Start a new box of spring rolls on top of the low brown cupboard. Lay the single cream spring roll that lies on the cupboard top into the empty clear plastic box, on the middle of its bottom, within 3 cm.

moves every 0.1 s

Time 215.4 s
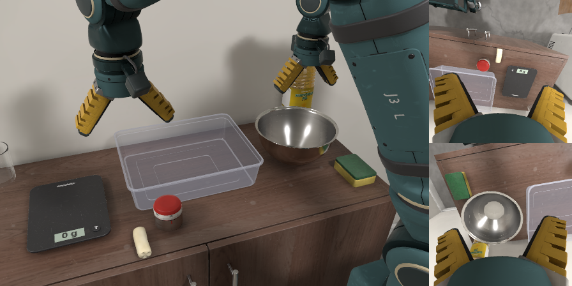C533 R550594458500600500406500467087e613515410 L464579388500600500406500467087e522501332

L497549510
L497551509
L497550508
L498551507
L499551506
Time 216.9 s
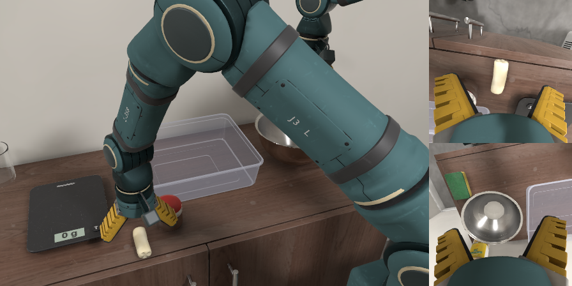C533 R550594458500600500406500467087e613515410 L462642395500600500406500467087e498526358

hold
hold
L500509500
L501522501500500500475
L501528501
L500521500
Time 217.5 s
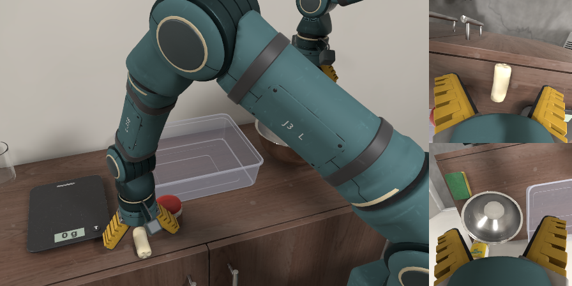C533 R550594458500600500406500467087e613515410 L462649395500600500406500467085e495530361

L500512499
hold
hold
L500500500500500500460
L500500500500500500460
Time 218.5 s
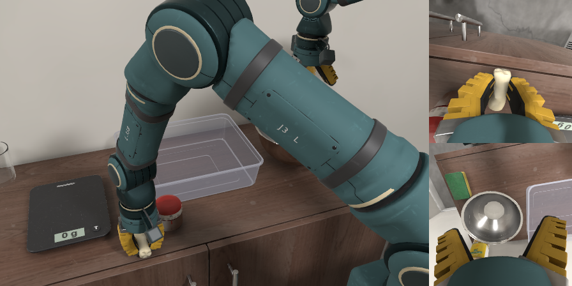C533 R550594458500600500406500467087e613515410 L462652395500600500406500467017e494532362

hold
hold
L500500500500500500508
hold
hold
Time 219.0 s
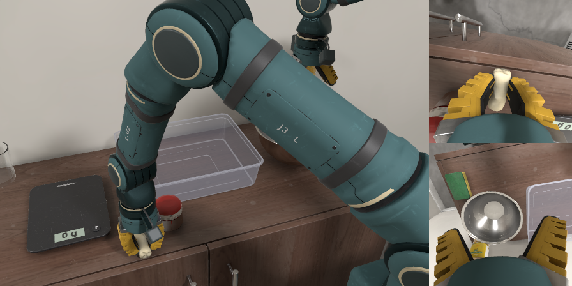C533 R550594458500600500406500467087e613515410 L462652395500600500406500467017e494532362

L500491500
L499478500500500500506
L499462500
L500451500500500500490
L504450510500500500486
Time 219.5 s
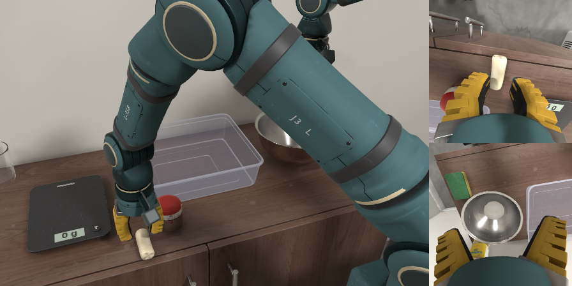C533 R550594458500600500406500467087e613515410 L462638395500600500406500467036e499523356

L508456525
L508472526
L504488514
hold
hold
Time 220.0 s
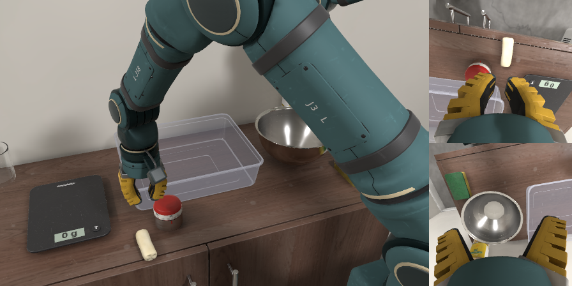C533 R550594458500600500406500467087e613515410 L465625403500600500406500467017e504518356

hold
hold
L499512493500498500533
L498524486500497500500
L497532484500496500500
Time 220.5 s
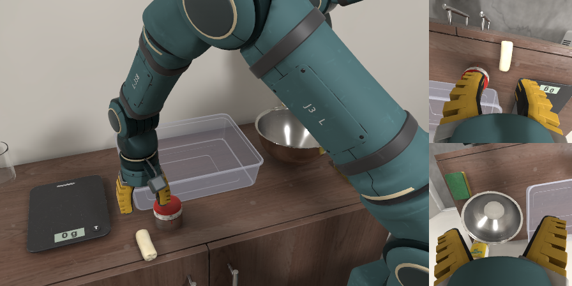C533 R551594458500600500406500467087e613515410 L464630400500600500406500465052e503520357

L497533487500496500500
L499529492500496500500
L500521497500497500500
L500511499
hold
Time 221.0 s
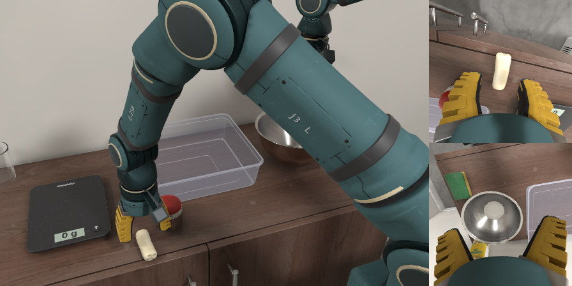C533 R550594458500600500406500467087e613515410 L464643396500600500408500460052e498526360

hold
hold
L501512499
L502524498500499500500
L501525499
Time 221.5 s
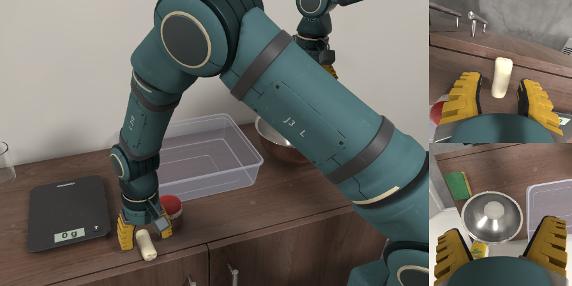C533 R550594458500600500406500467087e613515410 L464649396500600500409500459052e497529361

L500517500
L500508499
hold
L500500500
L500500500500500500461
hold
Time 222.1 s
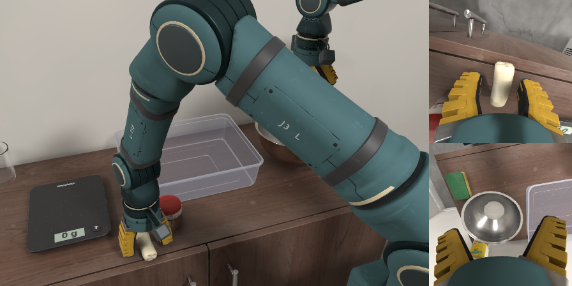C533 R550594458500600500406500467087e613515410 L464652396500600500409500459052e495532363

L500500500
hold
hold
hold
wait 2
L500500500500500500495
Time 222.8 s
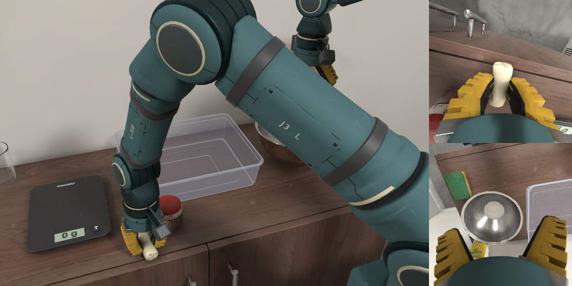C533 R550594458500600500406500467087e613515410 L464652396500600500409500459018e495532363

hold
hold
hold
hold
hold
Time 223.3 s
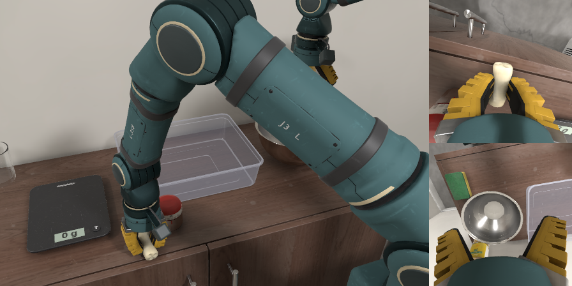C533 R550594458500600500406500467087e613515410 L464652396500600500409500459017e495532363

L499487500
L499473500
L500459500
L501454501
L502454511
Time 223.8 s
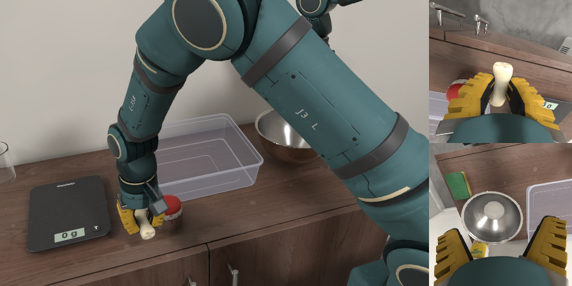C533 R551594458500600500406500467087e613515410 L464635396500600500409500459017e501522358

L504461519
L504476516
hold
L500500500
hold
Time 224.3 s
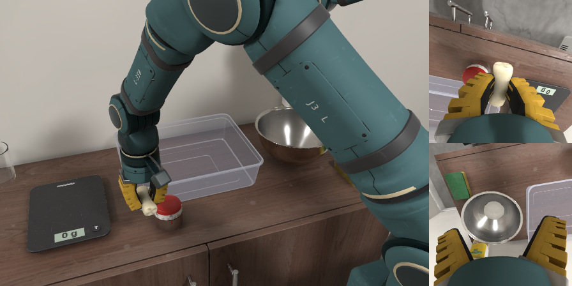C533 R550594458500600500406500467087e613515410 L465627401500600500409500459017e505518356

hold
hold
hold
L505494520
L510490539500501500500
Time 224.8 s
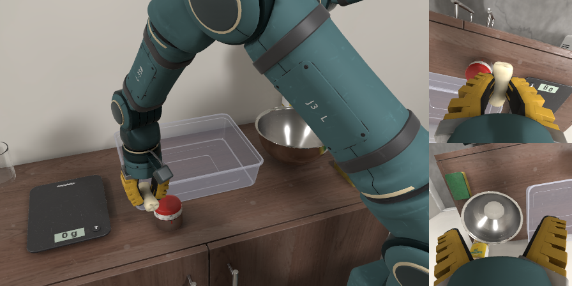C533 R550594458500600500406500467087e613515410 L466625406500600500409500459017e505518357

L514490551500501500500
L513495551
L513500551
L513504550
L513508549
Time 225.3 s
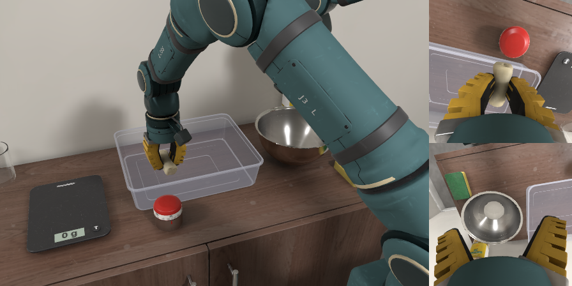C533 R550594458500600500406500467087e613515410 L473624432500600500409500460017e508524372

L513512549
L512517548
L512521545
L511528541
L509534535
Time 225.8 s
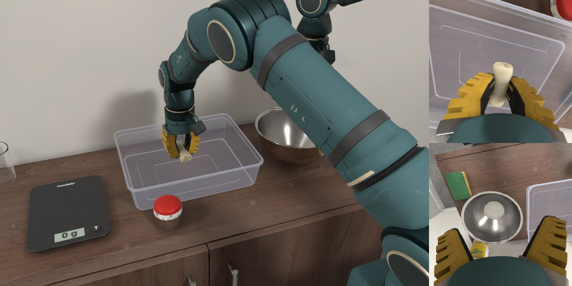C533 R551594458500600500406500467087e613515410 L480635456500600500409500460017e510539390

L506535525
L504532516
L502526508
L500520504
L499513501
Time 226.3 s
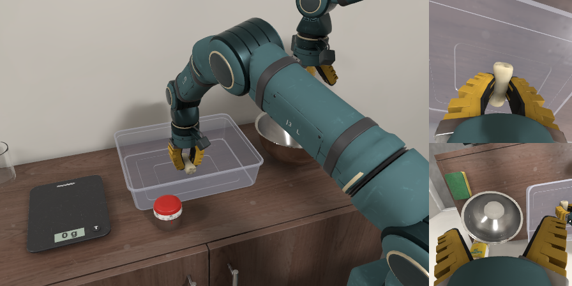C533 R550594458500600500406500467087e613515410 L481649462500600500409500460017e511553398

L500508500
hold
L500501500
hold
hold
L500500500500500500522
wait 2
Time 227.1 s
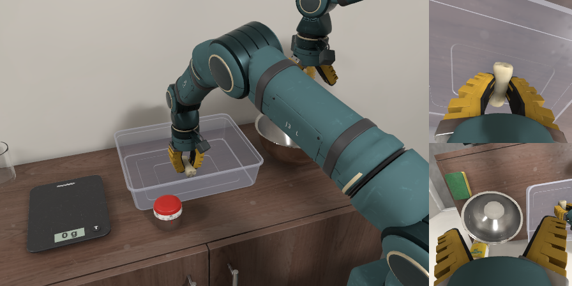C533 R550594458500600500406500467087e613515410 L481651462500600500409500460017e510554399

hold
hold
hold
L500498500500500500540
L500487500500500500540
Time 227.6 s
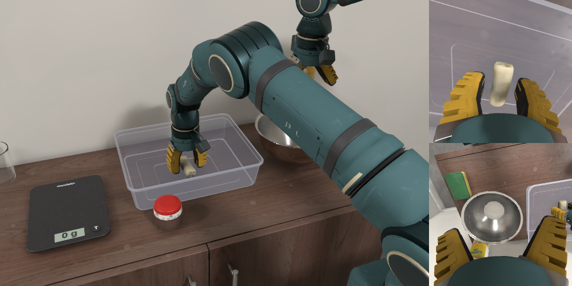C533 R550594458500600500406500467087e613515410 L481651462500600500409500460057e511554398

L500474500500500500529
L500459500
L500449499
L500444500
L500448500
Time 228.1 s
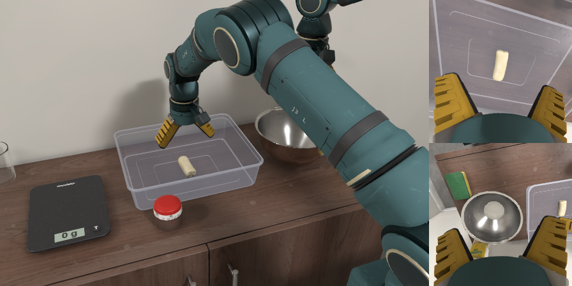C533 R550594458500600500406500467087e613515410 L481629462500600501409500460087e513541393

L500467500
hold
hold
hold
L500500500
